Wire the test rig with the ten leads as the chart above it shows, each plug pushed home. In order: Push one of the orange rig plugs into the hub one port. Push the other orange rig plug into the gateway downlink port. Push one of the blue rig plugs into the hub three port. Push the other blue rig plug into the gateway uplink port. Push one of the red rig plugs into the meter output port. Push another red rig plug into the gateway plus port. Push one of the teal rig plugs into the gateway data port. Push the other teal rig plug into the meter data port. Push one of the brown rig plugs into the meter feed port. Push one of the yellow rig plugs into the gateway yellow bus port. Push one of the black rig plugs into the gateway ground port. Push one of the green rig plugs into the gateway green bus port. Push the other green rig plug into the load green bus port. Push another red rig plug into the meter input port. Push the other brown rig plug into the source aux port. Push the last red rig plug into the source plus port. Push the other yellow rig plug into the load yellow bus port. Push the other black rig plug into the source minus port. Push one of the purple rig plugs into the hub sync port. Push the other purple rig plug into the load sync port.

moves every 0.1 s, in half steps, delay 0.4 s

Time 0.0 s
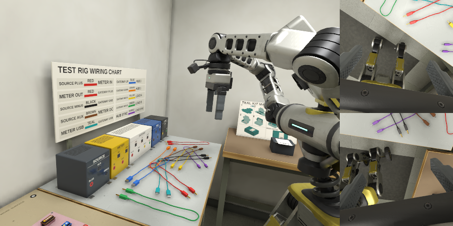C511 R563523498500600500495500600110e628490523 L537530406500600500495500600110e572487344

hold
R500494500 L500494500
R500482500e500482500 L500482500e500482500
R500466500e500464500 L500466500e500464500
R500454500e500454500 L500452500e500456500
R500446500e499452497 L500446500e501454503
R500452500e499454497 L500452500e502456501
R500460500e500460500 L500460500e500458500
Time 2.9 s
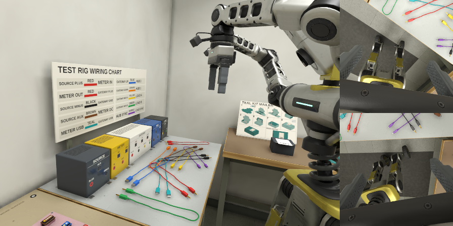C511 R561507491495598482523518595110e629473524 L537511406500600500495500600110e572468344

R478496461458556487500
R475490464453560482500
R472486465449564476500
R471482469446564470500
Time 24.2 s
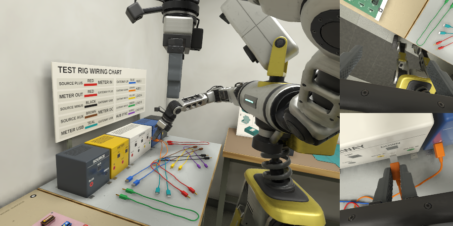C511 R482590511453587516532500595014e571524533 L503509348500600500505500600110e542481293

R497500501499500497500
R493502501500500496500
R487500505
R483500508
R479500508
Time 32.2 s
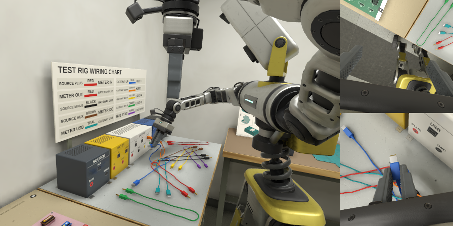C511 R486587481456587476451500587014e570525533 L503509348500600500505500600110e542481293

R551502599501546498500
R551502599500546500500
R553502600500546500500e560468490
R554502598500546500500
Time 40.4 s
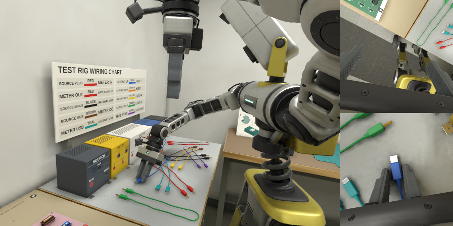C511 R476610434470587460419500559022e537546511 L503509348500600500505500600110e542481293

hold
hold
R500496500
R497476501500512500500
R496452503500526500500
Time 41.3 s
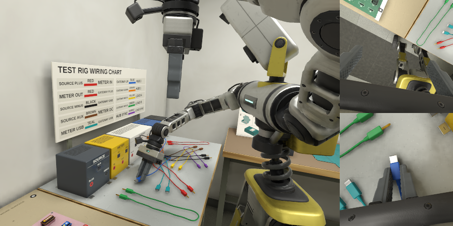C511 R476607435468587462424500565014e537546511 L503509348500600500505500600110e542481293

R537466581500556500500
R541490592500556500500
R544502595500556500500
R546504596500554500500
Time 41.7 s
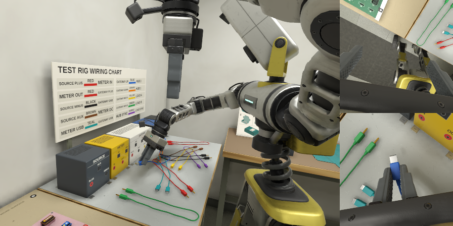C511 R477591441456587476451500587014e539541514 L503509348500600500505500600110e542481293

R546504596501554498500
R543504597501554498500
R531504598500546500500
R511504595500536500500
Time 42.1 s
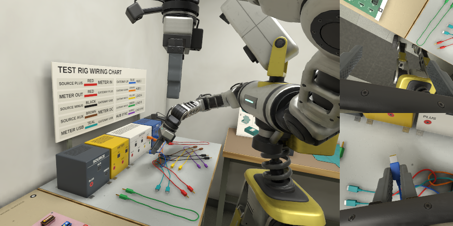C511 R486588461450586496491500600014e550537523 L503509348500600500505500600110e542481293

R472506579500520500500
R438506562
R426504540e471504491
R435502527500500500500e466506488
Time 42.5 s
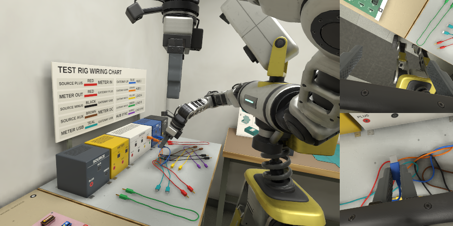C511 R494589482452586514527500596014e563532530 L503509348500600500505500600110e542481293

R450500517
R469500510
R485500504
R495500502
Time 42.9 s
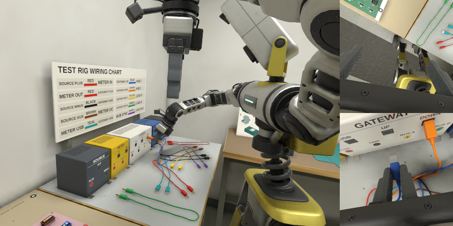C511 R482590494453587517533500594014e564531530 L503509348500600500505500600110e542481293

hold
hold
R496500498499500497500
R494500499
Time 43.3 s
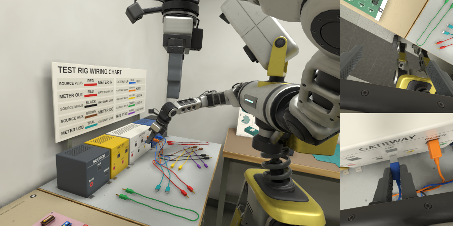C511 R476590496453587517533500594014e560532529 L503509348500600500505500600110e542481293

R486500502
R481500509
R478500510
R474500508
R472500509500498500500
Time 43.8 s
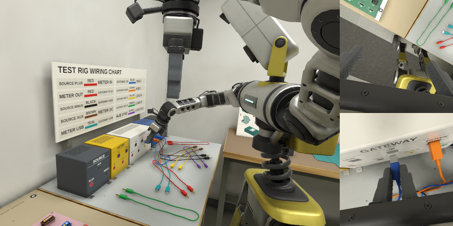C511 R475590496454587516533500594014e559532528 L503509348500600500505500600110e542481293

R468500512
R473502510
R476500509
R489500504
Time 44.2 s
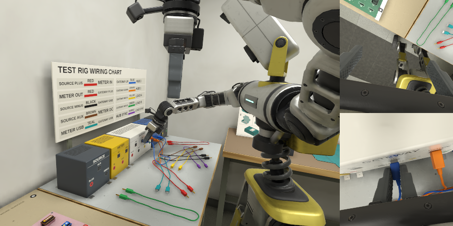C511 R472590497455588516533499594014e556533527 L504509348500600500505500600110e542481293

R500500500
R501500498500500504500
hold
hold
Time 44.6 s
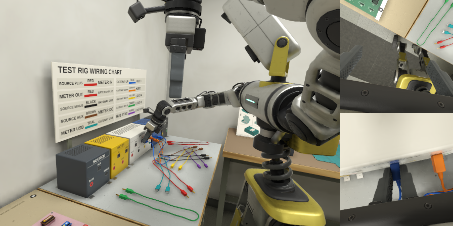C511 R471590498456589516533499595014e556533527 L504509348500600500505500600110e542481293

R500498500499500502510
R501498498499500502505
hold
R502502501
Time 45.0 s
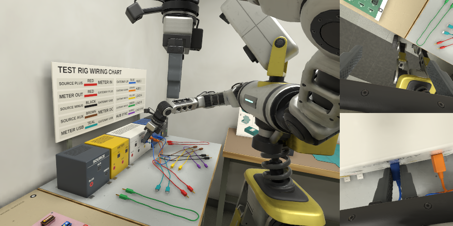C511 R471590498455588516533500594014e556533527 L503509348500600500505500600110e542481293

R504490500
R511470494
R520460481500496500500
R534466461500488500500
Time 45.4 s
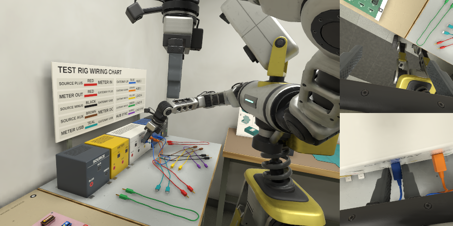C511 R471590497454587516533500594019e556533527 L503509348500600500505500600110e542481293

R540480448500472500500
R539494441500452500500
R539502441500440500500
R539502441500438500500
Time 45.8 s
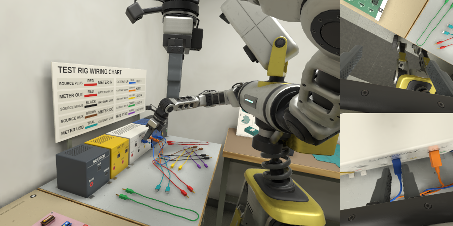C511 R473585495454587515532500595019e558531528 L503509348500600500505500600110e542481293

R540502439500438500500
R541504440500438500500
R541504440500436500500
R540502442500436500500
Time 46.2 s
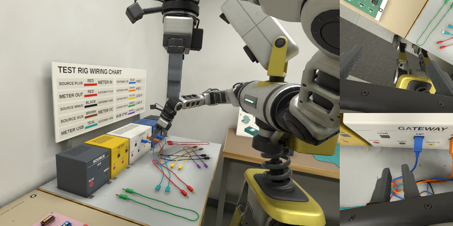C511 R482582483451587500500500600019e563529530 L503509348500600500505500600110e542481293

R542502443500436500500
R544504443499438502500e496494500
R545504442497438501500
R544502443500436500500
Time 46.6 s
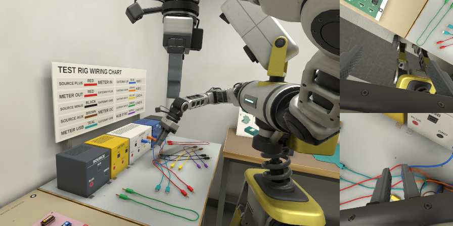C511 R492583469458587475449500586019e567527532 L503509348500600500505500600110e542481293

R546502444500436500500
R546502444500436500500
R547504447500436500500
R546508449500438500500
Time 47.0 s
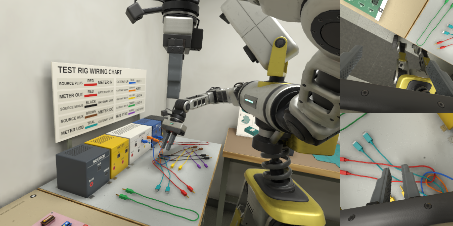C511 R500584458470586459419500559019e566527532 L503509348500600500505500600110e542481293

R546514453498438499500
R544520457498440499500
R538526467500448500500
R528530478500456500500
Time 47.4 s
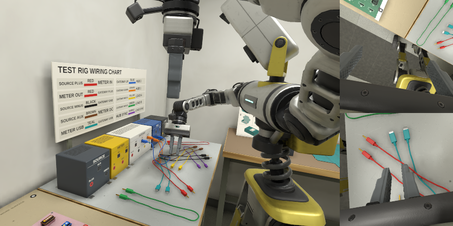C511 R511584446493587451401500514019e559531529 L503509348500600500505500600110e542481293

R518526489500466500500
R512520497500478500500
R507514499500486500500
hold
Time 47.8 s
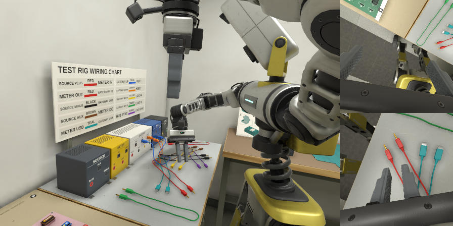C511 R520588436515586452404500471019e550536524 L503509348500600500505500600110e542481293

hold
hold
R504518491500502500500e495504496
R509540480e492514489
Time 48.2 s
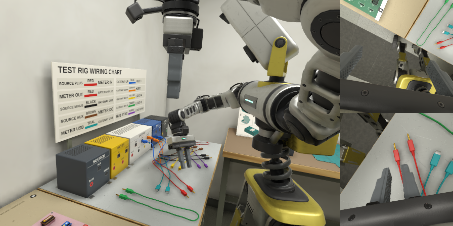C511 R523593435524586456412500452019e547539521 L503509348500600500505500600110e542481293

R512552475502502501500
R513556473
R512550475
R511540481
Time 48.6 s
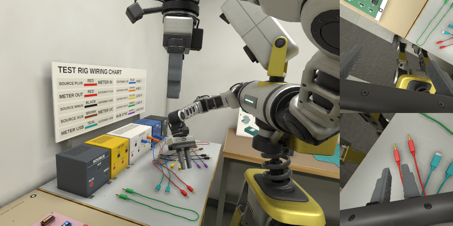C511 R523595434524586455412500453019e547540520 L503509348500600500505500600110e542481293

R507528486
R504518491
R502508496
R501502498
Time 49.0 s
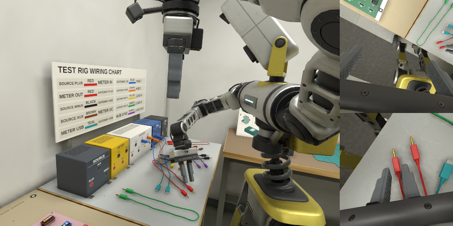C511 R526606428524587456412500453019e545546516 L503509348500600500505500600110e542481293

hold
hold
R500500500500500500481
hold
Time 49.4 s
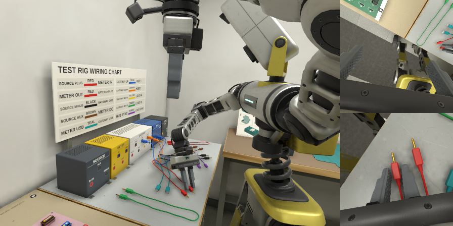C511 R527610426524587456412500453019e544548515 L503509348500600500505500600110e542481293

hold
hold
R500498500500502500500
R498490499500514500500
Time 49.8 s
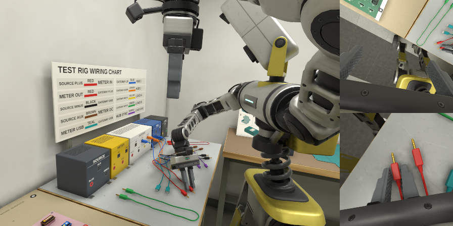C511 R527610426524587456412500453011e544548514 L503509348500600500505500600110e542481293

R496478500500530500500
R496468500500544500500
R494460499500554500500
R487456499500560500500
R484456501500562500500
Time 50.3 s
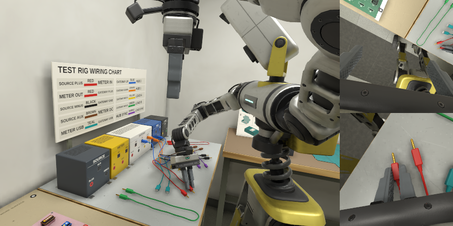C511 R527609426520587454408500460011e546548516 L503509348500600500505500600110e542481293

R475460506500564500500
R468464512498564499500
R460474514498564499500
R454482518500564500500
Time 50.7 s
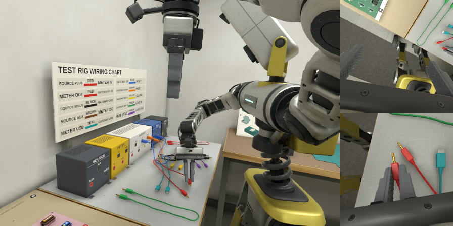C511 R525601426503587450400500494011e550546520 L503509348500600500505500600110e542481293

R451490519500564500500
R450496521500564500500e486518482
R450500521500564500500e482522478
R452502522500564500500e480526473
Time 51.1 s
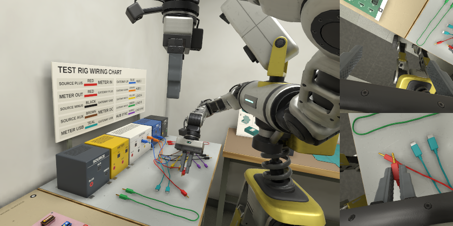C511 R519594428479587454409500541011e553545522 L503509348500600500505500600110e542481293

R454504523500564500500
R453502525500564500500
R453502525500564500500
R456502524500564500500
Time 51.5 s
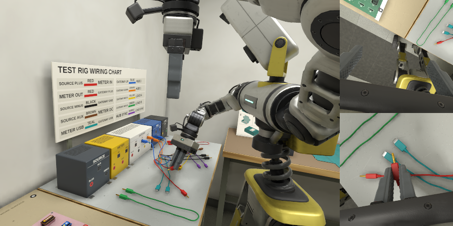C511 R508592433461587469438500579011e551549518 L503509348500600500505500600110e542481293

R456504524500564500500
R456504524500562500500
R446508526500548500500e473508468
R434510529500532500500e476496480
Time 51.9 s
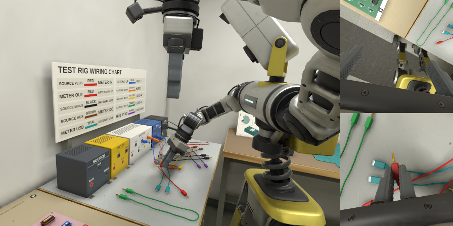C511 R497593438451587491482500598011e546556511 L503509348500600500505500600110e542481293

R419516531500516500500e481490489
R413522530e484490492
R421522527e486490493
R436518523
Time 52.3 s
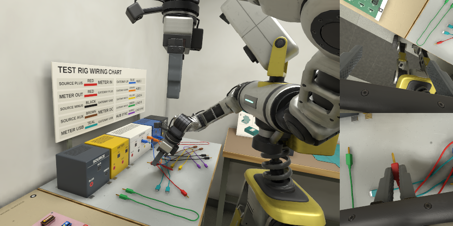C511 R487594443452587513526500597011e540560502 L503509348500600500505500600110e542481293

R453514516
R469510510
R485504504
hold
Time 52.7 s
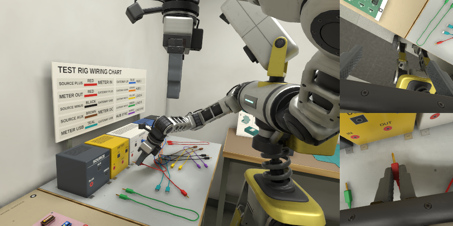C511 R468599450453587517533500594011e536558499 L503509348500600500505500600110e542481293

R500500500
hold
hold
R496500503
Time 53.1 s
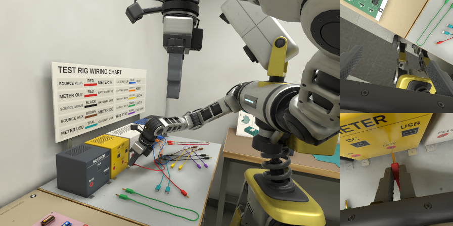C511 R462601452453587516532500595011e535558498 L503509348500600500505500600110e542481293

R492500503500502500500
R490500502
R493500501
R495500502
R495500502
R495500502
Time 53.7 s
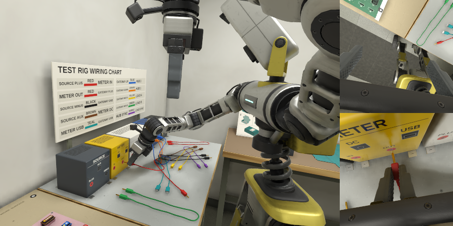C511 R461601452453587517533500594011e534558497 L503509348500600500505500600110e542481293

R495498502
R495498502
R495500502
R493500501
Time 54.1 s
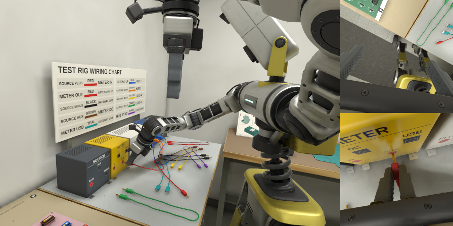C511 R460601453453587517533500594011e534557497 L503509348500600500505500600110e542481293

R495500502
R495500502
hold
hold
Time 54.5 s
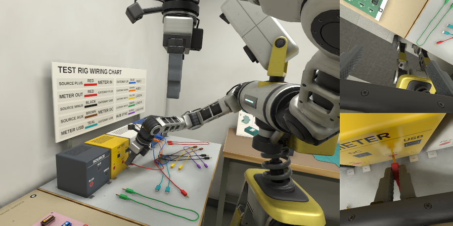C511 R459601453453587517533500594011e533557497 L503509348500600500505500600110e542481293

R480500506
R466500511
R468500512
R473500510
hold
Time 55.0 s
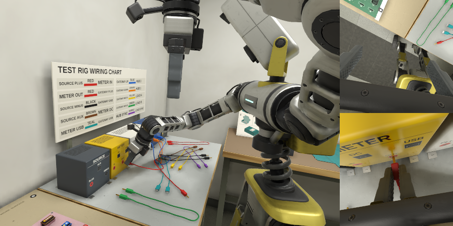C511 R459601453453587517533500594011e533557497 L504509348500600500505500600110e542481293

hold
R489500506499500506500
R499500502
R500498500
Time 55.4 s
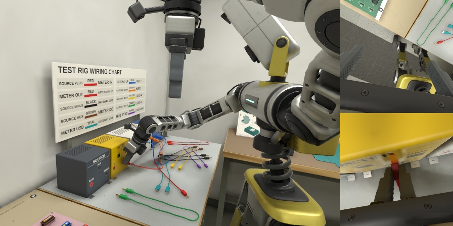C511 R456601454455588516533499594011e532556495 L504509348500600500505500600110e542481293

R500498500
R500498500
hold
R500498500500500500510
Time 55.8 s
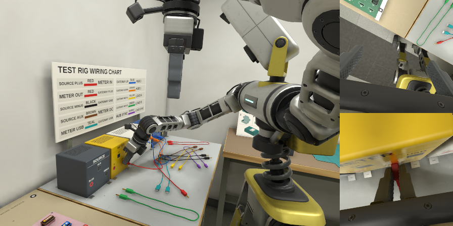C511 R456601454454587516533500594011e532557496 L503509348500600500505500600110e542481293

R500498500500500500505
hold
hold
R503498499
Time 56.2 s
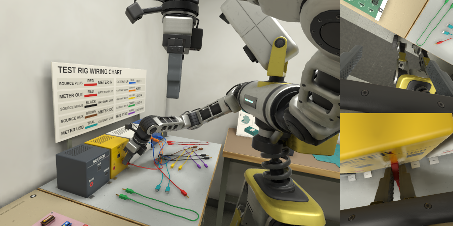C511 R456601454453587516533500594011e533557496 L503509348500600500505500600110e542481293

R508478497
R513452495
R521428492e491474514
R529420489500496500500e491472515
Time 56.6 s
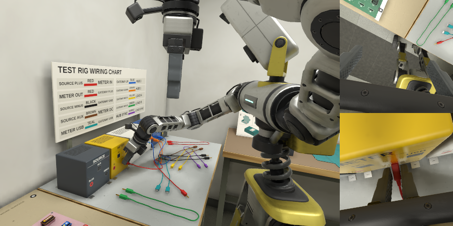C511 R456600454453587516533500594016e532557496 L503509348500600500505500600110e542481293

R542438480502478501500e504480524
R553468472500460500500
R554490470500444500500
R551500471500436500500
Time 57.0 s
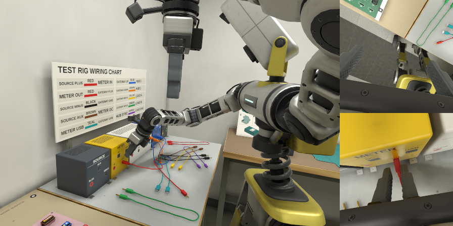C511 R460587452453587515532501595016e531552499 L503509348500600500505500600110e542481293

R549504470500432500500
R549504470500432500500
R551504471500432500500
R551504471500432500500
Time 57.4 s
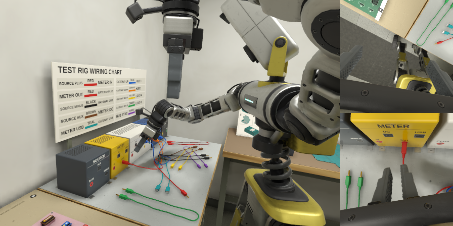C511 R470582447450586500500500600016e535551505 L503509348500600500505500600110e542481293

R553504472500432500500
R555502473500432500500
R555502473500432500500
R554502474500432500500
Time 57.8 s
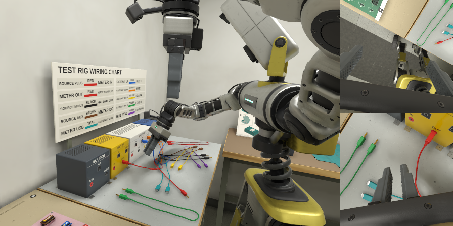C511 R482583441456586475451500587016e543548513 L503509348500600500505500600110e542481293

R553504476500432500500
R555506477500430500500
R557510478500430500500
R554514479500432500500
